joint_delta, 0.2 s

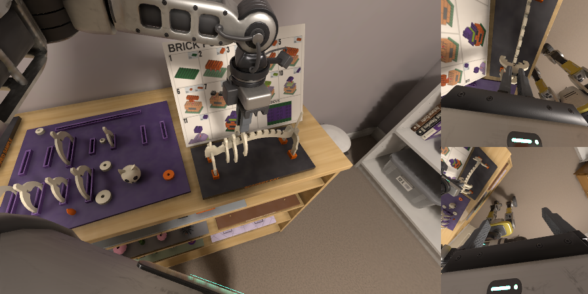R joints 168 40 -127 86 -37 115 -141, 316 -250 553, 0 0 -100, 0 -100 0, 110. L joints 97 25 -101 99 -85 81 16, 430 63 174, 0 -1 -100, -83 -55 1, 13. Torso joints 481. Base. Head 17 53. Camera 111 21 506, 58 17 -80, 29 -96 0

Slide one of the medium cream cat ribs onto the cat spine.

L491501493505485490501487
